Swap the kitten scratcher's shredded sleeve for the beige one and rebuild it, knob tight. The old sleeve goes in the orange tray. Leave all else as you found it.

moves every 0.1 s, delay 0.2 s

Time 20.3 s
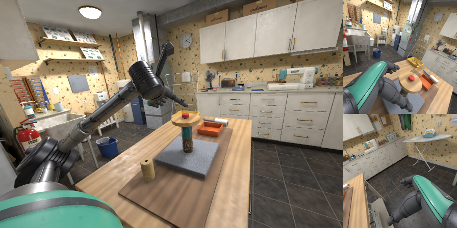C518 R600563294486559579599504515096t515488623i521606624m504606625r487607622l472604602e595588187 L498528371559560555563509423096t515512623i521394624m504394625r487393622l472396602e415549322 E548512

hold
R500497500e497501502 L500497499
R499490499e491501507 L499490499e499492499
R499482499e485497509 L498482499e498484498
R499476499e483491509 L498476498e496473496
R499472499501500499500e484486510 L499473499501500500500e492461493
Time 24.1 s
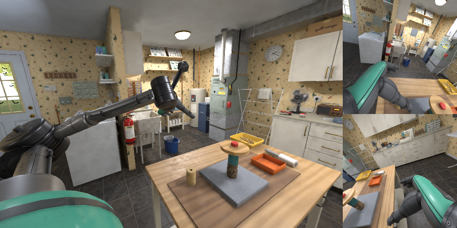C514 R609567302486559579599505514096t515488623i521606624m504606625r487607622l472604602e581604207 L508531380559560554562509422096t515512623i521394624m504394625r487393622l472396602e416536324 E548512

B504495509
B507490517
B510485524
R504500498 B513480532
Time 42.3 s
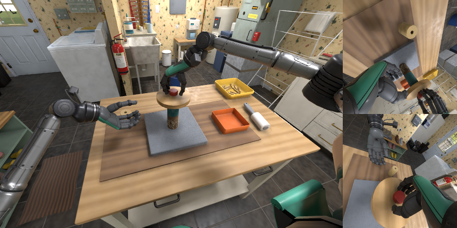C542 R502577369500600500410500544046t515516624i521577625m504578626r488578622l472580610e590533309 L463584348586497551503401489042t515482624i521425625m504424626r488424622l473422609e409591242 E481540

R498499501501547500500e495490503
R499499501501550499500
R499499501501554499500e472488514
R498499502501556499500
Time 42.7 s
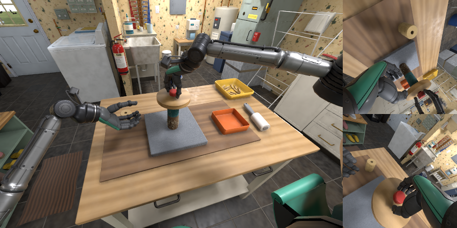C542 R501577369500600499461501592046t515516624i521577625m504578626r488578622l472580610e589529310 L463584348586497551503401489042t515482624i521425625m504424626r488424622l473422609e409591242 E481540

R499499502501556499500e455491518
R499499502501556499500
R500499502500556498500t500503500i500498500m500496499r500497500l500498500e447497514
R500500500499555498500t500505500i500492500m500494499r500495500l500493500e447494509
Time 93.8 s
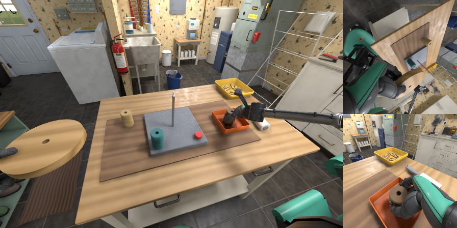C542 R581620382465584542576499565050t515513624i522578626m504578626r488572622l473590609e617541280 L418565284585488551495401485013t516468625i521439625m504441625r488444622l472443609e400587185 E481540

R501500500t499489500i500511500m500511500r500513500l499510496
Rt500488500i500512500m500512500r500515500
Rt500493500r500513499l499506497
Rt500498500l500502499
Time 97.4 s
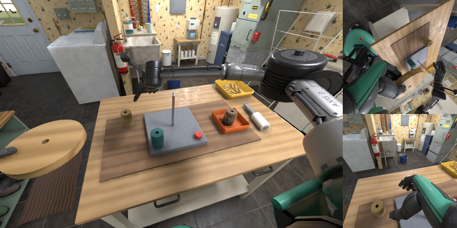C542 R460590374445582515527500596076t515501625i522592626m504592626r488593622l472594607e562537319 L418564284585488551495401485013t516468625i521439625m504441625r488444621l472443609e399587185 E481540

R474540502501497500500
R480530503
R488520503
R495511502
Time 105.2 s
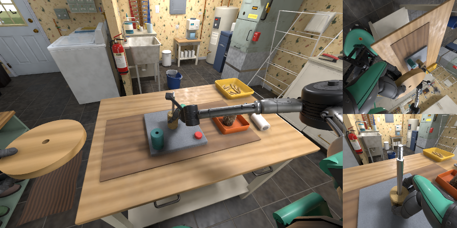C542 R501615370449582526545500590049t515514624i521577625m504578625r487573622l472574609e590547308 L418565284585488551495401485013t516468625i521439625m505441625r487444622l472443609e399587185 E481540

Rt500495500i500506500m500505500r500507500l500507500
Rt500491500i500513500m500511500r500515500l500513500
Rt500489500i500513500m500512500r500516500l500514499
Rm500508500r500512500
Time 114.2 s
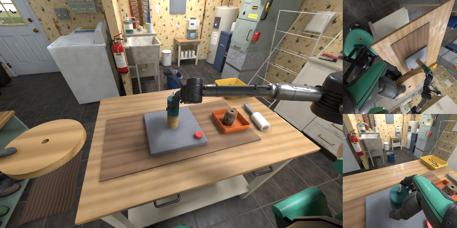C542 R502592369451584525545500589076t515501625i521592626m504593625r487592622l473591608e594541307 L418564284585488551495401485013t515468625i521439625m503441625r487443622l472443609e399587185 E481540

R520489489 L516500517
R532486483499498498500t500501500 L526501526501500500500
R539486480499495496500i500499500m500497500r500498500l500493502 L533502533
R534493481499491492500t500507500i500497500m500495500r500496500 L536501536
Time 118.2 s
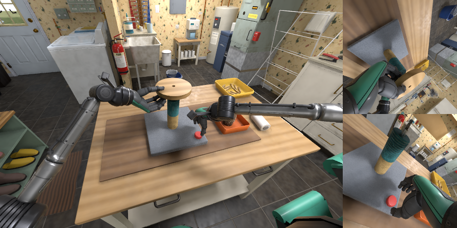C542 R532616351500600500478500598054t515512625i521581625m504580625r487582622l472584609e611541290 L489574362585487551496402480013t515468625i521439625m504441625r487444622l472443609e420586258 E481540

R501521498t500503500i500498500m500499500r500494500l500494500 L500513499
R500519499t500501500i500498500m500498500r500498500l500499500 L500513499
R500515499t500506500i500492500m500492500r500493500l500495500 L500513500
R500508500t500511500i500489500m500488500l500491500 L500512500
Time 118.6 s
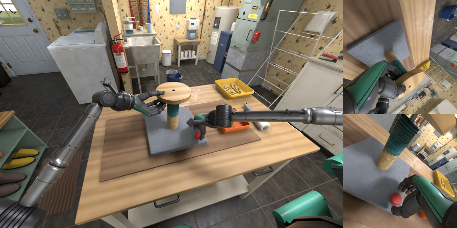C542 R532624351500600500478500598049t515514625i521578626m504579625r487577622l472579610e609543292 L489579361585487551496402480013t515468625i521439625m504441625r487444622l472443609e421588256 E481540

Rt500503500i500499500m500499500r500495500l500494500 L500511499
Rt500510498i500495499m500498499r500494500l500494500 L500506499
Rt501515496i500492498m500497499r500493500l500495500
Rt501518496i500489498m500493499r500497500l500498500
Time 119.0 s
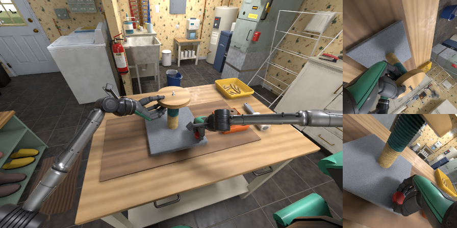C542 R532626351500600500478500598035t515522625i521572625m504573625r487571622l472572610e609544292 L489584361585487551496402480013t515468625i521439625m504441625r487444622l472443609e422589254 E481540

Rr500497500l500497500
hold
Ri499490498m501493498r500498500
R500497500 L500500500t499484495i499507498m501506498
R500487500i499491498 Lt499494498i500502499m500502499r500501500
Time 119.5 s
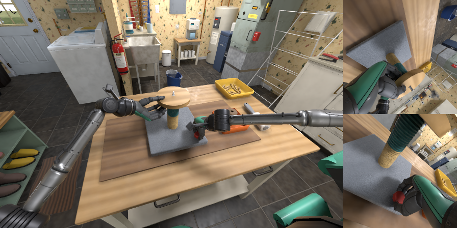C542 R532626351500600500478500598030t515525624i521570625m504571626r487565622l472567610e609544292 L489584361585487551496402480013t515468625i521439625m504441625r487444622l472443609e422589254 E481540

R500474499 Lt500501500i500499500m500499500r500499500
R501461498 Lt500501500r500498500l500498500
R502451498 Lt500501500i500498500m500498500r500497500l500497500
R504446497 Lt500502500i500497500m500497500r500497500l500497500
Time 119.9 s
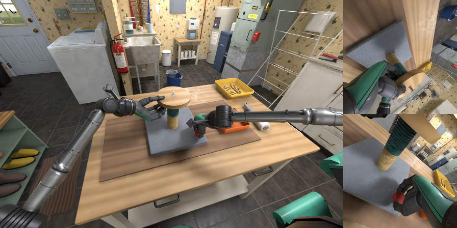C542 R532618351500600500478499598030t515525624i521569625m504571625r487565622l472567610e611541289 L489584362585487551496402480016t515470625i521438625m504440625r487443622l472443609e422590254 E481540

R505445495 Lt500506499i500494500m500493500r500493500l500493500
R505445495t501513497i500492498m500494498 Lt500510499i500489500m500488500r500485500l498485500
R505445495 L498500499t500510499i500489500m500488500l500485500
R504445496499501500500 L492500495t500506500i500494500r500490500l501489500
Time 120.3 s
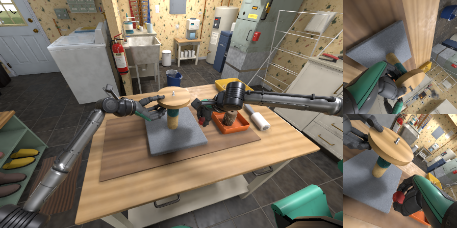C542 R534592349499600501478499598030t515525624i521569625m504571625r487565622l472567610e615538283 L489584362585486551496402480029t515476624i521431625m504433625r487434622l472433609e422590255 E481540

R501446498 L484500490
R489453506500499499500 L474499485e480502484
R474464515500498499500e480485531 L468500481e486501490
R461482523499498500500e471484539 L465500481e478502478
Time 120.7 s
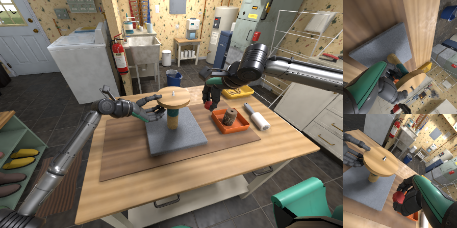C542 R534570349499600501478499598030t516525624i521569625m504571625r487565622l472567610e614535285 L482584358585487551496402480042t515482624i521425625m504425625r487425622l473423609e417590250 E481540

R455497528500498500500e466488540 L468500482
R455506529500498500500e465492536 L476501486
R458506527501498500500 L485500491
R466506522501498500500 L493499495
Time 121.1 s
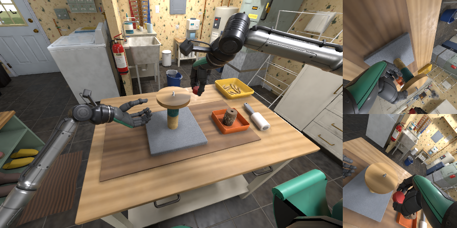C542 R516566360500600500475500597030t516525624i521569625m504571625r487565622l472567610e600529301 L470584350585487551496402480042t515482624i521425625m504425625r487424622l473423609e409591241 E481540

R474508516
R480508513501499501500
R484507510 L500500500
R491505506
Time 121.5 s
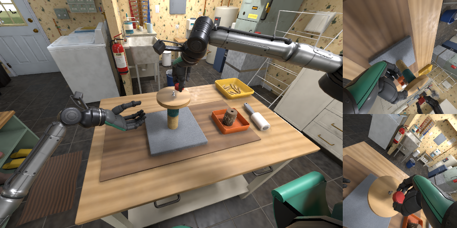C542 R503569367500600500473500596030t516525624i521569625m504571625r487565622l472567610e589528309 L468584349585487551496402480042t515482624i521425625m504425625r487424622l473423609e408591240 E481540

hold
hold
hold
hold
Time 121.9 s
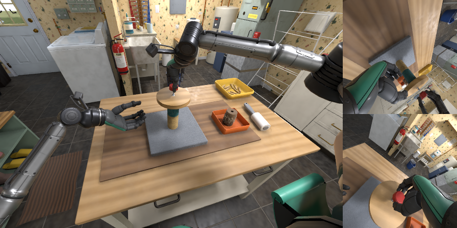C542 R501570369500600500473500596030t516525624i521569625m504571625r487565622l472567610e587529311 L468584349585486551496402480042t515482624i521425625m504425625r487424622l473423609e408591240 E481540

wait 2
R500500499
R500501499
R500502499
R500504500
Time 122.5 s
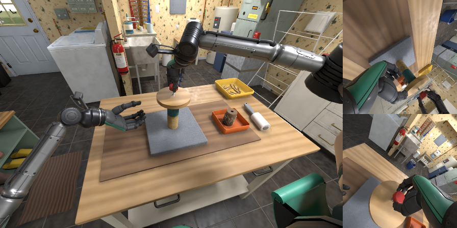C542 R501570369499600501473499596030t516525624i521569625m504571625r487565622l472567610e587529311 L467584349585486551496402480042t515482624i521425625m504425625r487424622l473423609e408591240 E481540

R500505500
R500506500
R500505499
R500505499
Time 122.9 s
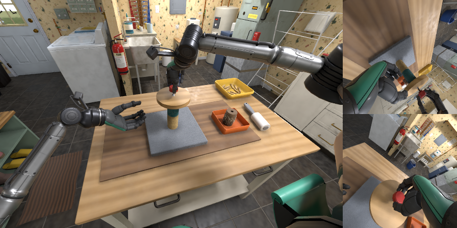C542 R501573369500600501473499596030t516525624i521569625m504571625r487565622l472567610e587530311 L468584349585486551496402480042t515482624i521425625m504425625r487424622l473423609e408591240 E481540

R500505500
R500506500
R500505499
R500505499
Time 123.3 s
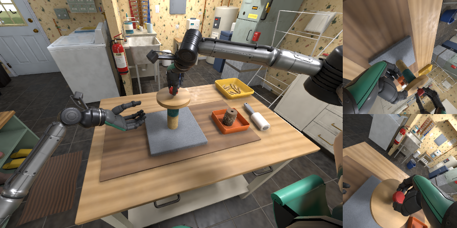C542 R501575369500600500473499596030t516525624i521569625m504571625r487565622l472567610e587531311 L468584349585486551496402480042t515482624i521425625m504425625r487424622l473423609e408591240 E481540

R500499500t500514496i499492498
hold
R500500500
hold
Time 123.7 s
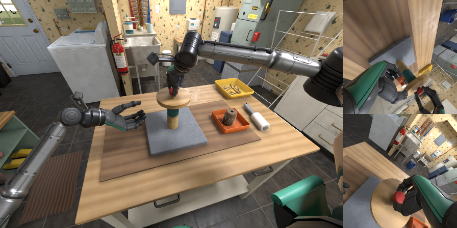C542 R501575369499600501473499596030t516525624i521569625m504571625r487565622l472567610e587531311 L468584349585486551496402480042t515482624i521425625m504425625r487424622l473423609e408591240 E481540

hold
hold
R500500499499513500500
R500500499499528500500
R500501499500541499500
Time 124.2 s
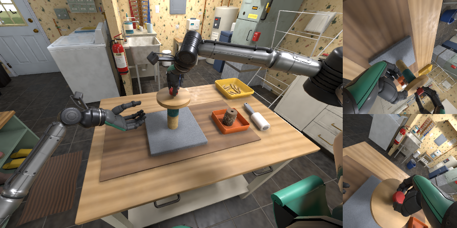C542 R501575369499600500480500598030t515525624i521569625m504571625r487565622l472567610e586531311 L467584349585486551496402480042t515482624i521425625m504425625r487424622l473423609e408591240 E481540

R500501499500549499500e459493516
R500500499500553499500
R500500499500554499500e451495512
R500501499500554499500e449488507 Le500499500
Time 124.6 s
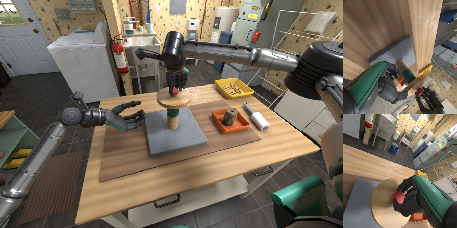C542 R501575369499600500546500589030t515525624i521570625m504571625r487565622l472567610e570529317 L468584349585486551496402480042t515482624i521425625m504425625r487424622l473423609e408591240 E481540

R500501499500552499500t501510498i499493499m500494499e449480502
R500500498500545499500t500504500i500498500m500498500e456479498
R500500498500532499500t500499500i500501500m500501500r500501500l500501500e467483496
R500500499500505500500t499499500i500501500m500501500r500502500l500502500e489480495
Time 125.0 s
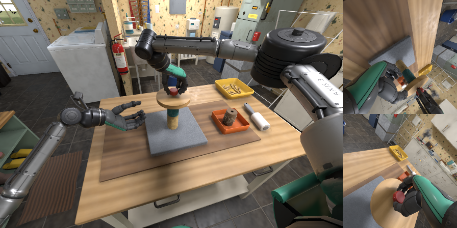C542 R501575369500600501592500540030t516525624i521570625m504571625r487565622l472567610e550522318 L468584349585486551496402480042t515482624i521425625m504425625r487424622l473423609e408591240 E481540

R500501500499477500500t499498500i500501500m500502500r500503500l500503500e515482495
R501499499499458501500t499497500i500501500m500502500r500503500l500503500
R501500498499449501500t500494500i500505500m500505500r500507500l500507500
R500500498500445501500t500494500i500505500m500503500r500510500l500510500
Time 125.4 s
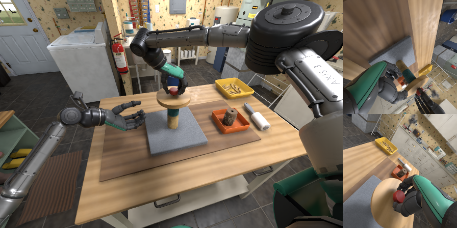C542 R501576370501600500589499546035t515523624i521573626m504574625r487567622l472569610e554515317 L468584349585486551496402480042t515482624i521425625m504425625r487424622l473423609e408591240 E481540

R500499499500444501500
R500499498500445501500e552506486
R501500498499445501500
R501500498499446501500
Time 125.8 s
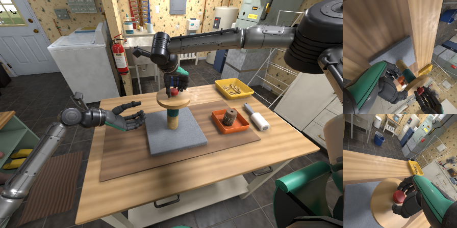C542 R501576369500600500517500599045t515517624i522578626m504577625r487578622l472580610e576516312 L467584349585486551496402480042t515482624i521425625m504425625r487424622l473423609e408591240 E481540

R501499499500447501500e533513486
R501499500500451501500
R502499501500455501500
R502500501499457501500
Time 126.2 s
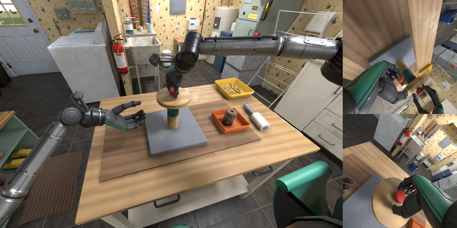C542 R501576368501600500442500581045t515517624i522578626m504577625r487578622l472580610e589521307 L467584349585486551496402480042t515482624i521425625m504425625r487424622l473423609e407591240 E481540

R501500502499457502500
R501499502499456502500t500502500i499498500m500498500r500498500e489525511 Le500500499
R501500502499452501500t500505500i499492500m500495500r500494500l500495500
R501501501499448500500t500505500i500495500m500495500l500490500
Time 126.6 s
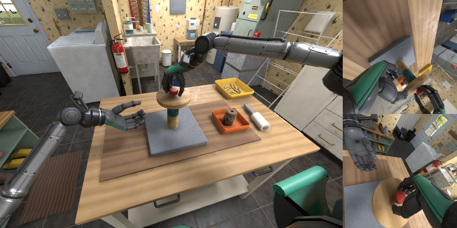C542 R502576368500600501407500537045t515517624i521578626m504577625r487578622l472580610e589529309 L468584349585486551496402480042t515482624i521425625m504425625r487424622l473423609e408591240 E481540

R500499501499451501500t500504500i500494500m500495500r500494500
R500499501499460501500t500504500i500499500m500495500r500495500l500497499
R500500500499487500500m500499500l500499500
R500500499499518499500t499500500i500497500m500499500r500496500l500498500
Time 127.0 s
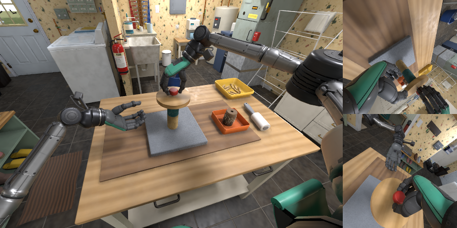C542 R502576369499600500406499467034t515522624i521571626m504571626r487571622l472571610e574534316 L468584349585487551496402480042t515482624i521425625m504425625r487424622l473423609e408591240 E481540

R501500498500539499500t500507499i500494499m500498499r500496500l500496500e536493485
R500500498501550500500t501513497i500491498m501495498
R500500498501552500500t502516496i500491498m501494498
R499500499500548500500
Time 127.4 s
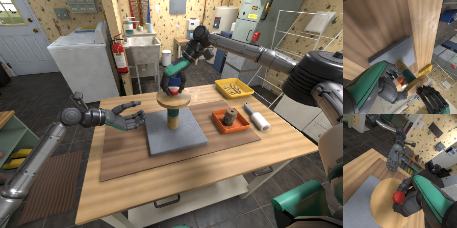C542 R502577369501600500400501507031t515524624i521570626m504571625r487565622l472567609e585533312 L467584349585486551496402480042t515482624i521425625m504425625r487424622l473423609e408591240 E481540

R499499499500545500500t504515497i499489498m500491498r500498500l500498500e513487490
R499499499501545500500
R499499499501545500500
R499500499501548500500t503513497m501492498e486486506
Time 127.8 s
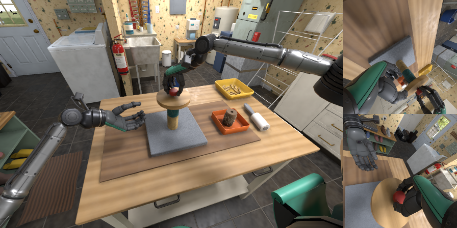C542 R502576369500600499428500569030t515525624i521570626m504570626r487563622l472566609e592528307 L467585349585486551496402480042t515482624i521425625m504425625r487424622l473423609e408591239 E481540

R499500499501552499500t503510498i499491498m501494499
R499499500501554499500t502508498i499492498m500495498
R499500500500555499500t502507498m500495498e457488517
R499500500500556499500t501506499i499493498m500494498
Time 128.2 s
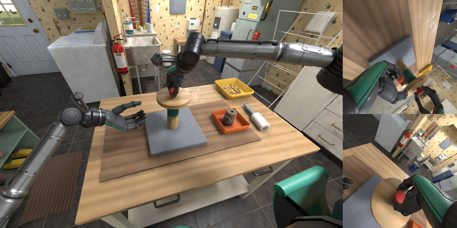C542 R501576369499600500484500599030t516525624i521570626m504571626r487563622l472565609e583522311 L468584349585486551496402480042t515482624i521425625m504425625r487424622l473423609e408591240 E481540

R499499500501556498500t501508498i499492498
R499499501501556498500t501511498i499491498m501494498e445500512
R499500500500556499500e445494506
R500499500500551499500t501505499i500496499m500498499e448487500
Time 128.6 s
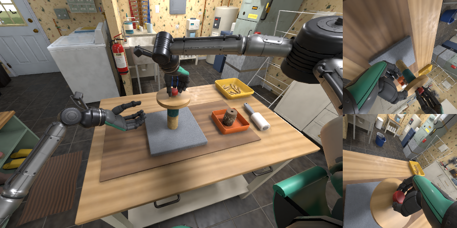C542 R501576369499600500562500579031t516524624i521570626m503570626r487563622l472565609e562521317 L467584349585486551496402480042t515482624i521425625m504425625r487424622l473423609e408591240 E481540

R500499500500542498500t501500500i500501500m499500500e456486495
R499498500500517499500t500499500i500501500m500501500r500501500l500501500
R499498499500486500500t500498500i500502500m500502500r500502500l500502500
R501499499500462500500t500497500i500501500m500501500r500503500l500503500e530486496
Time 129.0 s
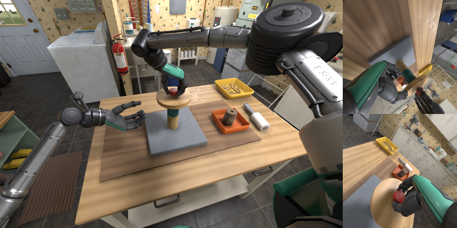C542 R501576370500600500597500523033t516523624i521571626m503571626r487563622l472565609e546516316 L468584349585486551496402480042t515482624i521425625m504425625r487424622l473423609e408591240 E481540

R501499498500450500500t500495500i500503500m500503500r500505500l500505500
R500500498500446500500t500494500i500505499m501505499r500510500l500512500
R499499498500445501500r500510500l500511500
R500499498499445501500t499498500i500502500m501502500r500509500
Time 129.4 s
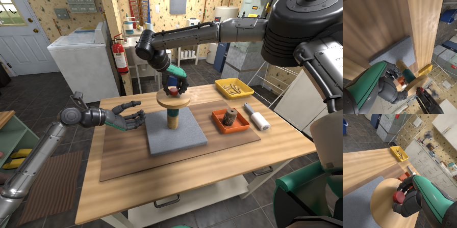C542 R501576369500600500561499580041t516519624i521575626m503575626r487569622l472572609e562511315 L468584349585486551496402480042t515482624i521425625m504425625r487424622l473423609e408591240 E481540

R501500498499445501500e550509486
R501500498500446501500
R501499499500448501500
R502500500499451501500
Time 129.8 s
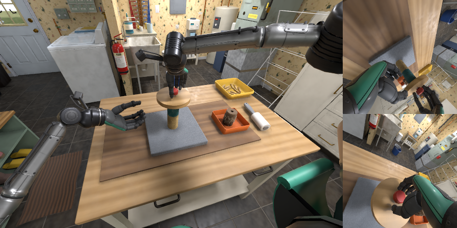C542 R501576368500600500482500598046t515517624i521577626m504577626r487578622l472579609e583515309 L467584349585486551496402480042t515482624i521425625m504425625r487424622l473423609e408591240 E481540

R502500501499454501500
R502500501499457501500e510513497
R501500501499458501500
R500499501499458502500e495527509
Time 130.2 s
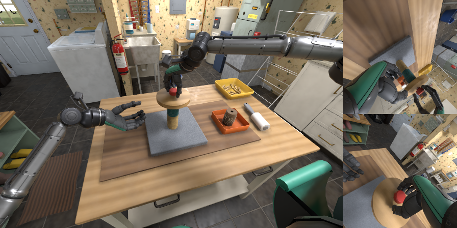C542 R501576368501600500428501570046t515517624i521577626m504577626r487578622l472579609e591522307 L467584349585486551496402480042t515482624i521425625m504425625r487424622l473423609e408591240 E481540

R501500501499455501500t500505500i500495500m500495500r500495500l501495500e486532513 Le501501500
R502501502499450501500t500506500r500494500
R501500502499449501500i500494500m500494500r500494500l500495500
R500500501499455501500t500504500i500494500m500494500r500494499l500495500
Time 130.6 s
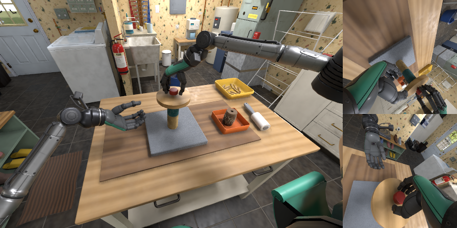C542 R502576369501600501401501511040t515519624i521575626m504575626r487576622l473577609e584532312 L467584349585487551496402480042t515482624i521425625m504425625r487424622l473423609e408591240 E481540

R500500500499466500500t500503500i500499500
R500500499499482500500t500499500i500498499m500499499r500496500l500496500
Rt500505499i500496499m500499499r500495500l500495500
Rt500513498i500492499m500497499
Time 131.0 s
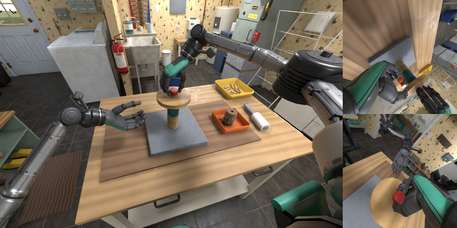C542 R502576369499600500411499454033t516522624i521571626m504570626r487569621l473571609e571534317 L468584349585486551496402480042t515482624i521425625m504425625r487424622l473423609e408591240 E481540

Rt500518496i500491498m500495499
R500500500500506499500t500512498i500494499m500496499
R500500499500520499500t500509498e522496493
R500500499500535499500
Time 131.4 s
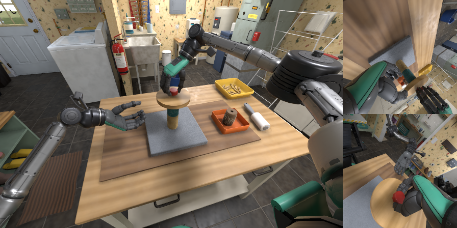C542 R502576369499600500412499453030t515524624i521569625m504570626r487564621l473567609e571534317 L467584349585486551496402480042t515482624i521425625m504425625r487424622l473423609e408591240 E481540

R500500499500547500500t501510498
R500500499501552500500t502512497i499494498e539489480
R500500498501549500500t502513497i499493498
R499500498501546500500t503513497i499492498m501495498
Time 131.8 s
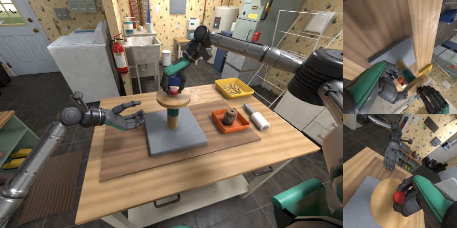C542 R502576369501600500402501517031t514524624i522569625m504571625r487564621l473566609e587531311 L468584349585486551496402480042t515482624i521425625m504425625r487424622l473423609e408591240 E481540

R499500499501545500500t503514497i499491498m501493498
R499500499501545500500e501486497
R499500499500546500500
R499500499500549499500
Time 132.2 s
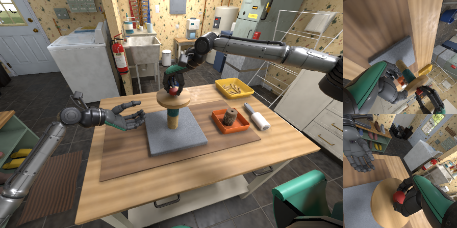C542 R501576368500600500434500575030t514525624i521570625m504571625r487564621l473566609e591526307 L468584349585486551496402480042t515482624i521425625m504425625r487424622l473423609e408591240 E481540

R499500500501553499500e472487513
R499500500501555499500
R499500501501556499500e453489517
R499500501500556498500
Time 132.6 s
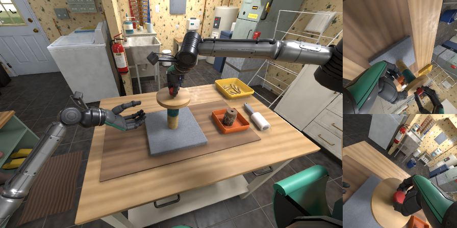C542 R501576369499600500494500600030t515525624i521570625m504571625r487564621l473566609e580521312 L468584349585486551496402480042t515482624i521425625m504425625r487424622l473423609e408591240 E481540

R500500501500556498500
R500500501500556499500e447502510
R500500501500554499500t501509498i500494499m500496499e446494504
R500500500500547498500t500502500i500499500m500499500e452489498
